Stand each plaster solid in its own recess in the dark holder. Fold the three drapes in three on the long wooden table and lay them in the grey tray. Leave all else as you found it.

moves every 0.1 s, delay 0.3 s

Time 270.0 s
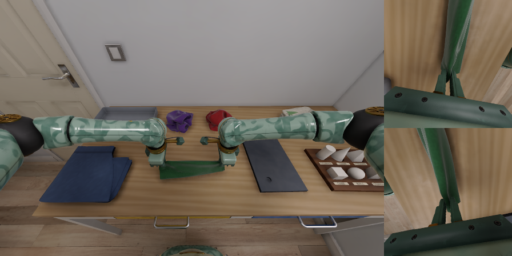C546 R532630323501600504500496600011e596550297 L469630323500600505500505400010e404554297 E500546

R500513494 L500512494498499500500
R500513494498500500500 L499513494498499500500
R500513494 L499513494498500500500
R499513495499500500500 L500513495
R500513496 L500513496
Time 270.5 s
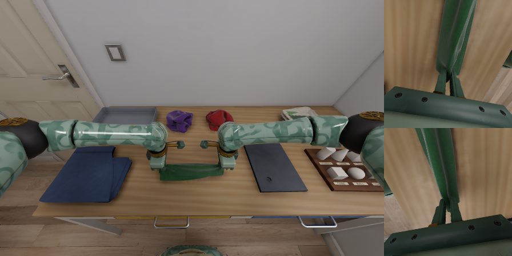C546 R532635321500600502500498600011e595554297 L469635321500600502500502400010e404558296 E500546

R500513497 L500513497
R500511498 L500512498
R500510498 L500510498
R500507499 L500507498
R499505499 L500505499
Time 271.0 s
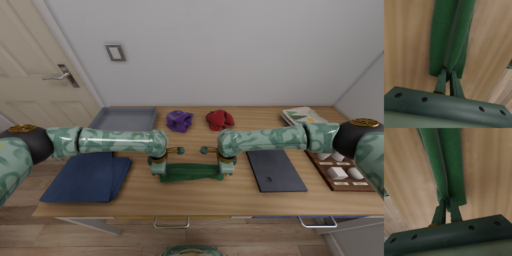C546 R532643319500600501500499600011e594559296 L469642319499600500500500400010e405562295 E500546

L500503499
R500501499
hold
hold
hold
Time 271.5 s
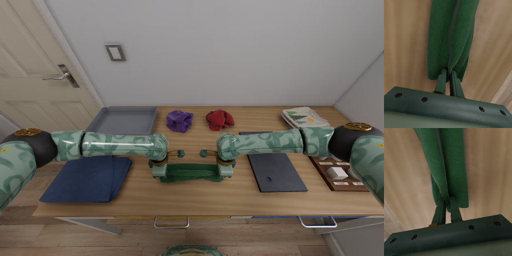C546 R532646318500600501500499600011e594560296 L469645318499600501500501400010e406564295 E500546

hold
R500499500500500500511
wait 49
R500500499500500500504
hold
hold
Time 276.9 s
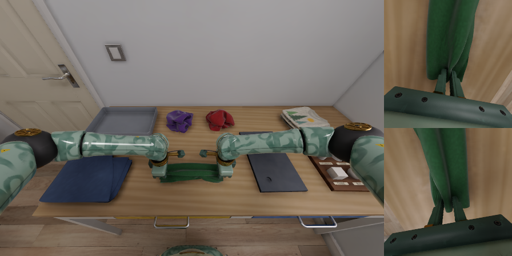C546 R532645318500600501500499600022e594560296 L469645318499600500500500400010e406564295 E500546

R501495500500500501500 L501493500
R503488500500500502506 L501484501501500499500
R504479500499500504500 L503473504502500497500
R504474500499500505503 L504465506503500496500
R505472501500500507500 L505460507503500496500
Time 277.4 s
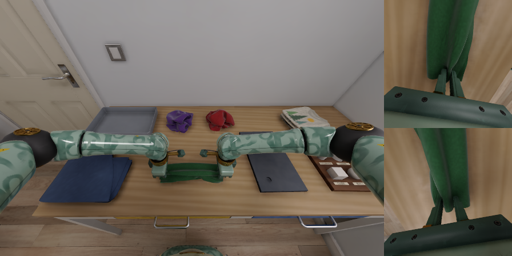C546 R532643318498600501500499600032e595559295 L469642318500600501500501400010e405562295 E500546

R506472501500500509500 L505459507503500496500
R509474502499500510500 L505459507504500496500
R510476503499500512500 L506459507504501496500
R511478504500500513500 L507459508504501496500
R512479504500501513503 L508459508505501496500
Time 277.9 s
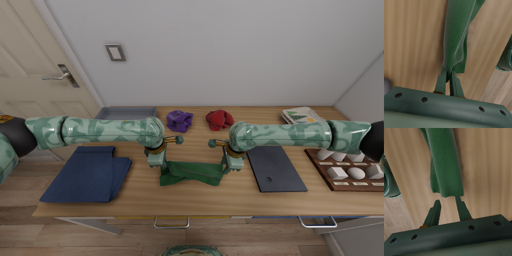C546 R536630319485599500500500600035e606553290 L472622322508599507500507400010e400552295 E500546

R513480504500501513500 L509459508506501496500
R513479504500500514500 L510459508507501496500
R513479504500500514500 L511460509507501496500
R513479505500500513500 L511460509507501495500
R513479505500500513500 L510459509507502495500
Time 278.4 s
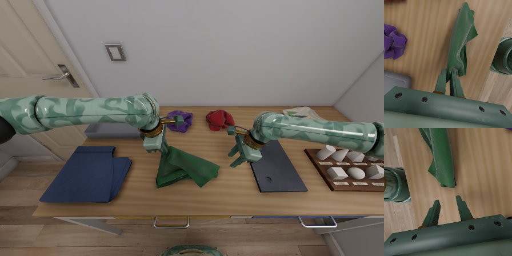C546 R542618321462592500501500600038e619551278 L476601326515597517499517401010e399541296 E500546

R513479504499500513500 L510459508507502496500
R513479504499500513500 L510460508507501496500
R513479504500500513500 L511460508507501495500
R510479505500500513500 L510459509507501495500
R507479505500500513500 L510459509507502496500
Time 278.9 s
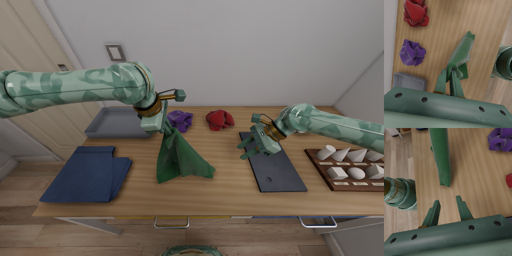C546 R549607324441581500501501600038e626550269 L481579331523593528498530404010e399531295 E500546

R502480506500500513500 L511459508507502496500
R499481506500500513500 L511459508507501495500
R496481507500500514500 L510459508507501495500
R493482507499500514500e499502501 L510459508507501495500
R491484506500500512500e498502503 L509463508506501496500
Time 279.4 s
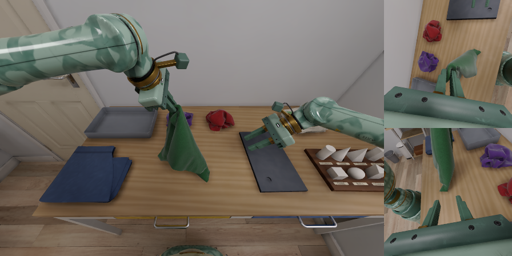C546 R552596327423564500500500600038e629550264 L487558335532587539499541409010e401523295 E500546

R492485505500500510500e498502503 L508468507506501497500
R494489504500500508500e498504502 L506475505505501497500
R496492503500500506500e498505502 L505481503
R497495501e499504500 L502490501502501499500
L501496500501500499500
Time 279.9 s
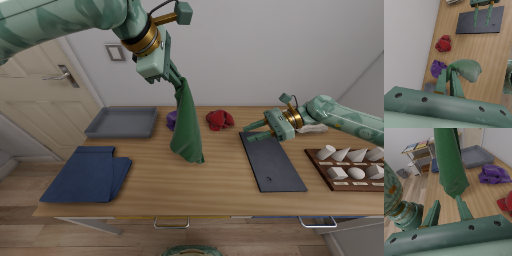C546 R549588330412547500500500600038e628552265 L491540339538580547500551414010e403516295 E500546

hold
hold
hold
hold
hold
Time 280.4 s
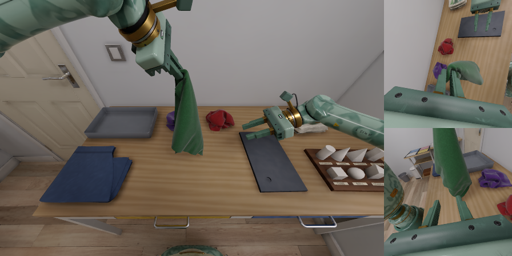C546 R548587330411545500500500600038e628553266 L492537339539579548500552415010e404516295 E500546

hold
hold
hold
hold
hold
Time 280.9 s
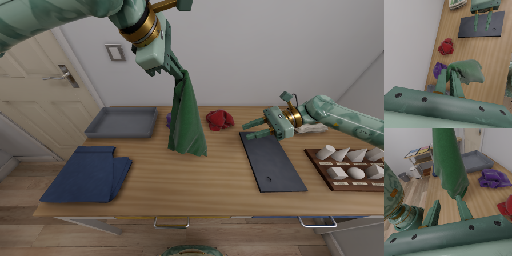C546 R548587330411545500500500600038e628553266 L492538339539579548500552415010e404516295 E500546

hold
hold
hold
hold
hold
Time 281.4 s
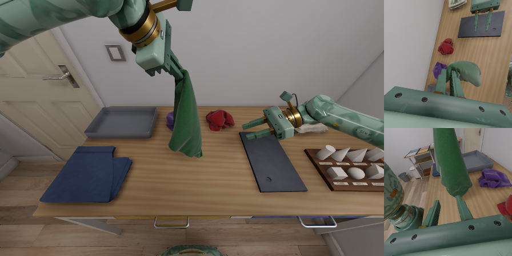C546 R548587330411545500500500600038e628553266 L492538339539579548500552415010e404516295 E500546

hold
hold
hold
hold
hold
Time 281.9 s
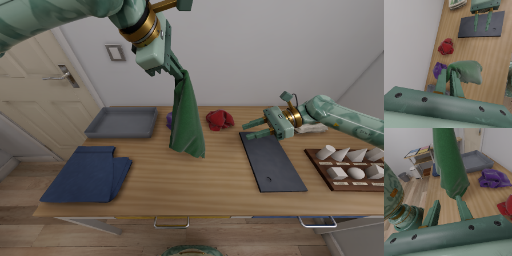C546 R548587330411545500500500600038e628553266 L492538339539579548500552415010e404516295 E500546

hold
hold
hold
hold
hold
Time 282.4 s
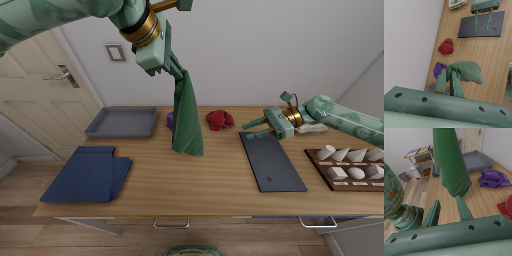C546 R548587330411545500500500600038e628553266 L492538339539579548500552415010e404516295 E500546

hold
hold
hold
hold
hold
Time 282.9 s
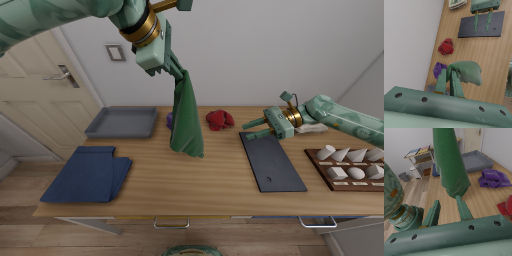C546 R548587330411545500500500600038e628553266 L492538339539579548500552415010e404516295 E500546

hold
hold
hold
hold
hold
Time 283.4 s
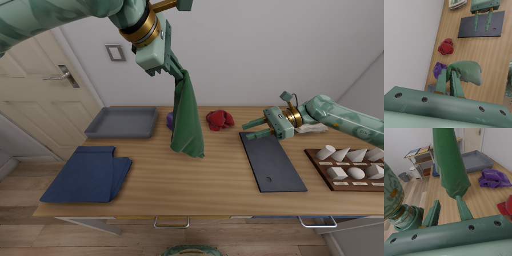C546 R548587330411545500500500600038e628553266 L492538339539579548500552415010e404516295 E500546

hold
hold
hold
hold
hold
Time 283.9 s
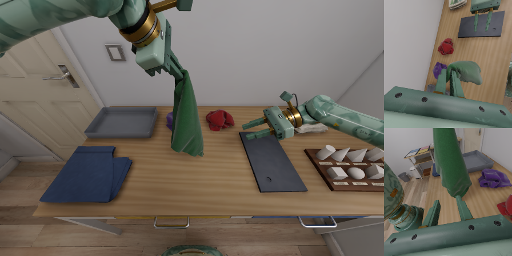C546 R548587330411545500500500600038e628553266 L492538339539579548500552415010e404516295 E500546

hold
hold
hold
hold
hold
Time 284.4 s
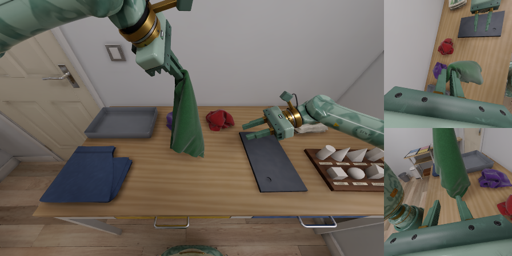C546 R548587330411545500500500600038e628553266 L492538339539579548500552415010e404516295 E500546

hold
hold
hold
hold
hold
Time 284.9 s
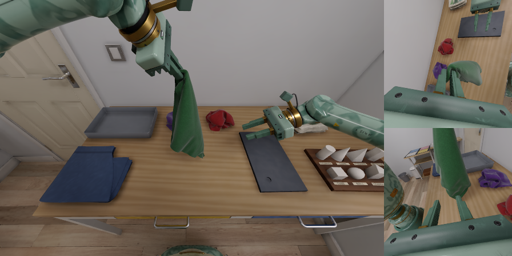C546 R548587330411545500500500600038e628553266 L492538339539579548500552415010e404516295 E500546

L499496499499497498500
L498492500497494496500
L497487500495490494500
L496485500493486492500
L496483499493485491500
L496484499493485491500
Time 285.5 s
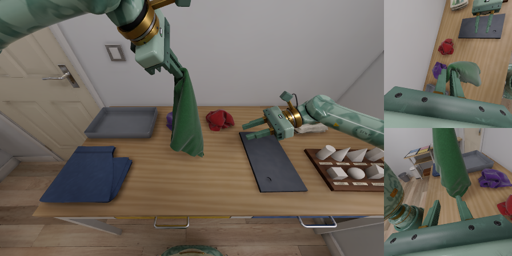C546 R548587330411545500500500600038e628553266 L492535339539579548507549413010e403514294 E500546

L496487500493485491500
L497492500492484491500
L499496500492483490500
L500498499491481488500
L500499499489477486500
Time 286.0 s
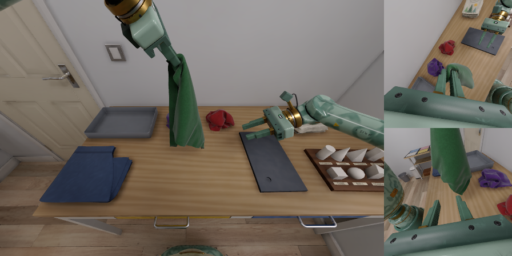C546 R548587330411545500500500600038e628553266 L490528340539579548538534414011e403508291 E500546

L500500499487473484500
L500500499486471483500
L500499499486471482500
L499499500486471482500
L499500500486471482500
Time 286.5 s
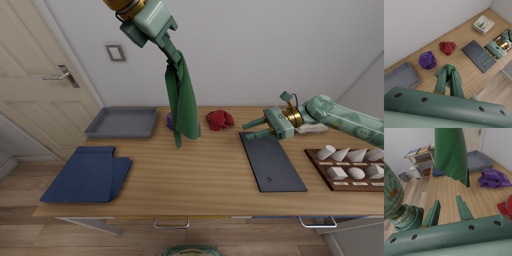C546 R548587330411545500500500600038e628553266 L490528339539579548575503434011e403504289 E500546

L499499499486471483500
L500499499486471483500
L500499499486471482500
L500500499486472483500e500489492
L500499499488475485500
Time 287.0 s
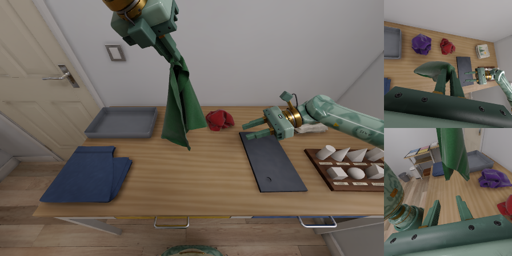C546 R548587330411545500500500600038e628553266 L490528339539579548592464484011e403500286 E500546

L500499500490478487500
L500499499492483490500
L500500499494489493500
L500500499497494496500
hold
